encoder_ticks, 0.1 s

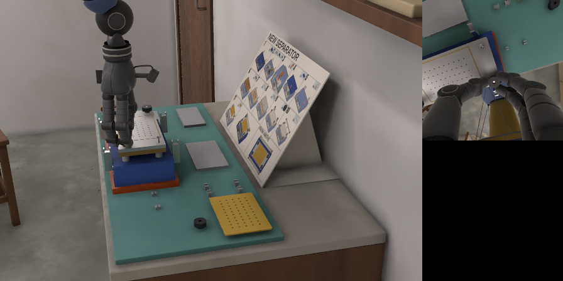R joints 136 27 -120 126 -61 29 -65, 587 -79 136, -1 0 -100, -34 -94 0, 13, tips 0 -18 176, 15 17 177, -15 16 178. Torso joints 524. Base. Camera 577 -1286 650, 15 90 -41, 98 -18 -2
3597,2358,682,3480,1354,2379,1307,13,0,-18,176,15,17,177,-15,16,178,524,0,0,2048

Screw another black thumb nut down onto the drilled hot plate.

3586,2362,695,3478,1339,2376,1581,0,0,-10,173,15,10,175,-15,10,176,525,0,0,2048
